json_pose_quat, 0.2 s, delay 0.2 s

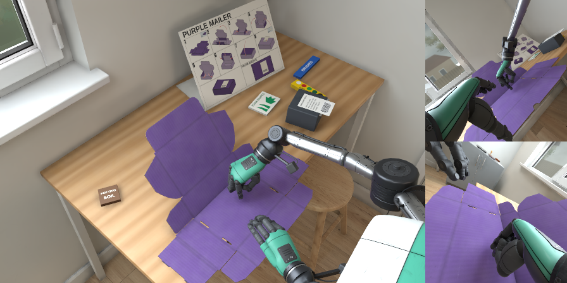R 615 -205 26, -3 14 -99, 21 97 13, 0, tips 21 44 80, 18 48 125, 6 44 75, -10 40 66, -22 39 59. L 431 -148 80, 60 -11 -79, -77 15 -61, 96, tips 15 12 123, 21 -105 124, 4 -107 125, -12 -107 122, -28 -104 102. Base. Camera 95 283 1014, 55 -40 -73, -59 -81 0
{"right": {"position": [0.615, -0.205, 0.026], "rotation": [0.024, -0.103, -0.992, -0.066], "gripper": 0.000, "thumb": [0.021, 0.044, 0.080], "index": [0.018, 0.048, 0.125], "middle": [0.006, 0.044, 0.075], "ring": [-0.010, 0.040, 0.066], "little": [-0.022, 0.039, 0.059]}, "left": {"position": [0.431, -0.148, 0.080], "rotation": [0.209, -0.603, 0.729, -0.249], "gripper": 0.096, "thumb": [0.015, 0.012, 0.123], "index": [0.021, -0.105, 0.124], "middle": [0.004, -0.107, 0.125], "ring": [-0.012, -0.107, 0.122], "little": [-0.028, -0.104, 0.102]}, "base": [0.000, 0.000, 0.000]}

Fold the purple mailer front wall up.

{"right": {"position": [0.615, -0.205, 0.025], "rotation": [0.024, -0.104, -0.992, -0.065]}, "left": {"rotation": [0.208, -0.603, 0.729, -0.248], "gripper": 0.073, "index": [0.016, -0.106, 0.123], "middle": [0.005, -0.047, 0.090], "ring": [-0.011, -0.048, 0.095], "little": [-0.023, -0.055, 0.099]}}
